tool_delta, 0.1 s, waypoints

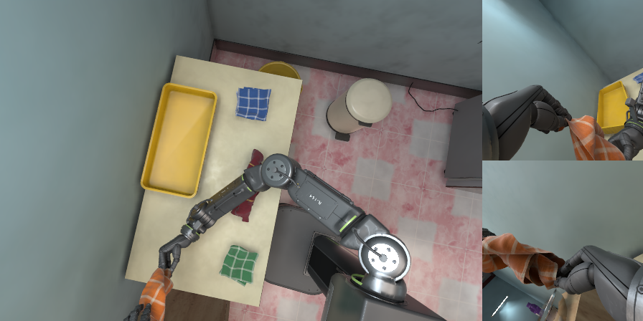R -213 794 -269, 1 -33 -94, -100 0 -1, 0, tips 14 36 104, 18 42 105, 4 40 106, -11 38 102, -23 40 92. L -213 619 -287, -17 87 47, 29 50 -81, 0, tips 9 -38 104, 18 -41 105, 4 -44 107, -11 -39 102, -23 -40 91. Base. Camera 995, 0 100 8, 100 0 0

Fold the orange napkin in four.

R525494489497469493500t503528485i498484492m500491495r500501500l500501500 L491517503500499499500t508470484i497517491m500512494r500500500l500500500 B500500500
